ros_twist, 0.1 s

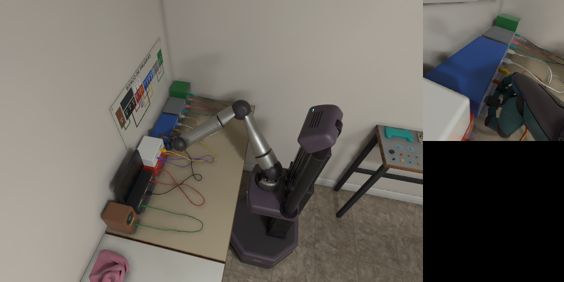R 641 -93 31, 42 -1 -91, 4 -100 3, 7, tips 17 31 107, 18 62 108, 7 45 63, -10 43 57, -22 42 51. Base. Camera 195 763 1220, 15 -61 -78, -97 -23 0

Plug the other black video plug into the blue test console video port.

twist: {linear: {x: 0.013, y: 0.005, z: 0.000}, angular: {x: -0.01, y: 0.01, z: -0.08}}
gripper: {position: 0.000}
thumb: {thumb_x: 0.000, thumb_y: 0.000, thumb_z: 0.000}
index: {index_x: 0.000, index_y: 0.000, index_z: 0.000}
middle: {middle_x: 0.000, middle_y: 0.000, middle_z: 0.000}
ring: {ring_x: 0.000, ring_y: 0.000, ring_z: 0.000}
little: {little_x: 0.000, little_y: 0.000, little_z: 0.000}
cmd_vel: {linear: {x: 0.000, y: 0.000}, angular: {z: 0.00}}
